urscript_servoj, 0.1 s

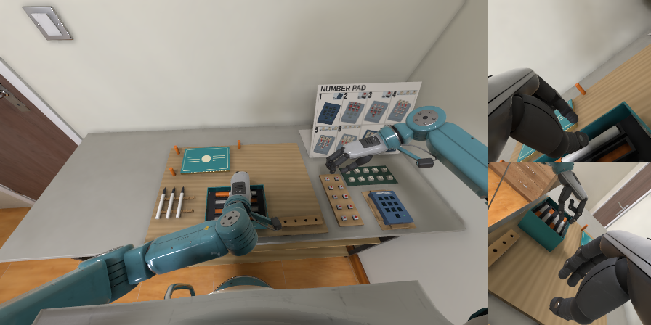R joints 37 60 -29 87 111 -81 -76, 434 -325 954, 1 20 -98, 7 98 20, 26, tips 15 26 124, 24 67 125, 6 67 125. L joints 30 11 -74 116 -31 -92 74, 410 -22 909, 40 -8 -91, -92 -6 -40, 8, tips 15 -30 125, 16 -62 126, 7 -44 65. Torso joints 343. Base. Camera 132 -5 1392, 62 -4 -78, -6 -100 0
servoj([0.6436, 1.0524, -0.5051, 1.5224, 1.9421, -1.4193, -1.3336]) # right
rq_move(187) # right
set_thumb([0.015, 0.026, 0.124]) # right
set_index([0.024, 0.067, 0.125]) # right
set_middle([0.006, 0.067, 0.125]) # right
servoj([0.5309, 0.1847, -1.2876, 2.0179, -0.5390, -1.6096, 1.2985]) # left
rq_move(234) # left
set_thumb([0.015, -0.030, 0.125]) # left
set_index([0.016, -0.062, 0.126]) # left
set_middle([0.007, -0.044, 0.065]) # left
set_torso([0.343])
set_base([0.000, 0.000, 0.0000])

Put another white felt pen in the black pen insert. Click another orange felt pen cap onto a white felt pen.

servoj([0.5333, 0.1831, -1.2836, 2.0277, -0.5364, -1.6185, 1.2889]) # left
rq_move(237) # left
set_thumb([0.015, -0.031, 0.124]) # left
set_index([0.015, -0.062, 0.126]) # left
set_middle([0.007, -0.044, 0.071]) # left
